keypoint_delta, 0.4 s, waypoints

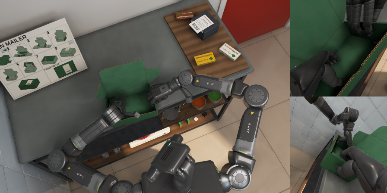R -4 1278 543, -31 95 -9, -91 -32 -26, 4, tips 13 39 122, 23 58 124, 3 58 123, -12 59 122, -28 62 110. L -162 1311 515, 0 100 -3, -7 -3 -100, 62, tips 15 -9 125, 21 -86 126, 3 -86 127, -12 -85 122, -27 -87 110. Base. Camera 2191, -4 91 41, 100 4 0

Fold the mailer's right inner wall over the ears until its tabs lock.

R491497497515502508522508510t503526487i497483493m502489495r500495498l501495499 L503492496482498503514500488t500500500i500502500m500502499r500500500l500500500 B500500500
